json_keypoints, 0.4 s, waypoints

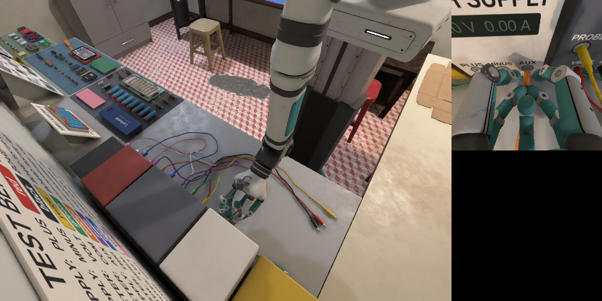R 582 92 51, 79 6 -61, -44 -62 -64, 23, tips 0 -29 147, 27 -9 146, 4 7 146, 12 -17 93, -8 -2 146. Base. Camera 733 250 669, -40 -45 -80, -72 70 -3
{"arm": {"points": [487.4, 85.1, 123.4, 591.9, 105.8, 64.2, 573.0, 79.2, 36.9], "thumb": [0.0, -28.6, 146.6], "index": [27.1, -8.7, 146.4], "middle": [4.4, 6.6, 146.1], "ring": [12.4, -17.3, 93.0], "little": [-7.7, -2.3, 146.3]}, "base": [0.0, 0.0, 0.000]}

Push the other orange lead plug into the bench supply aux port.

{"arm": {"points": [493.0, 77.4, 124.1, 593.5, 98.1, 60.4, 582.2, 80.6, 42.7], "thumb": [0.0, -28.8, 146.7], "index": [27.3, -8.8, 146.4], "middle": [1.4, 0.1, 142.2], "ring": [12.3, -17.3, 93.2], "little": [-0.7, -1.3, 142.3]}, "base": [0.1, 0.0, 0.000]}
